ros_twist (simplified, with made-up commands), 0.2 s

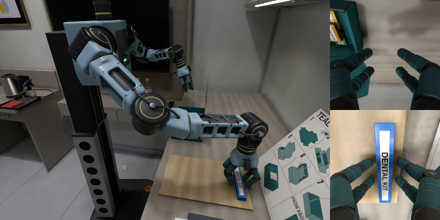R 551 -337 875, 0 0 -100, 98 -18 0, 38, tips 18 -27 131, 19 27 131, -19 27 131, -19 -27 131. L 426 231 1011, 37 -5 -93, 14 99 0, 40, tips 19 28 131, 19 -28 131, -19 -28 131, -19 28 131. Base. Camera 311 -790 1389, -3 89 -46, 100 2 -2

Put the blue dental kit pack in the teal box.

right_twist: {linear: {x: 0.000, y: 0.000, z: 0.000}, angular: {x: 0.00, y: 0.00, z: 0.00}}
right_gripper: {position: 0.029}
right_thumb: {thumb_x: 0.000, thumb_y: 0.025, thumb_z: 0.000}
right_index: {index_x: 0.000, index_y: -0.023, index_z: -0.002}
right_middle: {middle_x: 0.000, middle_y: -0.023, middle_z: -0.002}
right_ring: {ring_x: 0.000, ring_y: 0.023, ring_z: -0.002}
left_twist: {linear: {x: 0.000, y: 0.000, z: 0.000}, angular: {x: 0.00, y: 0.00, z: 0.00}}
left_gripper: {position: 0.040}
left_thumb: {thumb_x: 0.000, thumb_y: 0.000, thumb_z: 0.000}
left_index: {index_x: 0.000, index_y: 0.000, index_z: 0.000}
left_middle: {middle_x: 0.000, middle_y: 0.000, middle_z: 0.000}
left_ring: {ring_x: 0.000, ring_y: 0.000, ring_z: 0.000}
cmd_vel: {linear: {x: 0.000, y: 0.000}, angular: {z: 0.00}}
